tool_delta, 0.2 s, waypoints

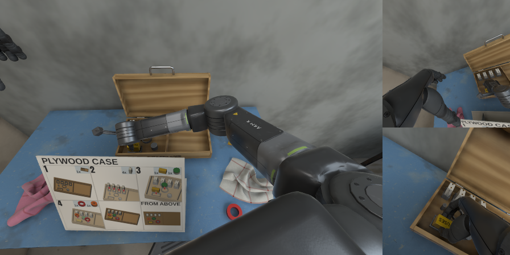R -262 588 379, -20 97 -10, -6 9 99, 21, tips 14 27 124, 23 63 125, 6 63 124, -10 43 56, -22 42 51. L -352 154 274, 0 100 0, 37 0 -93, 96, tips 15 12 123, 21 -106 124, 4 -106 125, -13 -107 122, -28 -104 102. Base. Head -22 50. Camera 649, 0 77 63, 100 -1 0

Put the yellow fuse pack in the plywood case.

R500499498501503500485t501516496i500492497m500492496r500500500l501499501 L500500500 B500500500
